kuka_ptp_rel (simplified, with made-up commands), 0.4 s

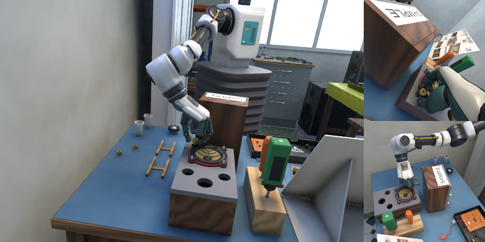R joints 44 42 54 67 -95 -74, 506 -500 139, 0 0 -100, 56 83 0, 20, tips 15 30 125, 24 64 126, 7 65 125, -10 40 66, -22 39 59. Torso joints 391. Base. Camera 1092 -833 456, -84 41 -36, 41 91 7

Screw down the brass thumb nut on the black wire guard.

PTP_REL {A1 -16.73, A2 5.46, A3 21.28, A4 1.30, A5 16.73, A6 31.93}
GRIP(10.1)
SET_thumb({thumb_x 0.1, thumb_y 0.2, thumb_z 0.1})
SET_middle({middle_x 0.0, middle_y -1.4, middle_z -1.0})
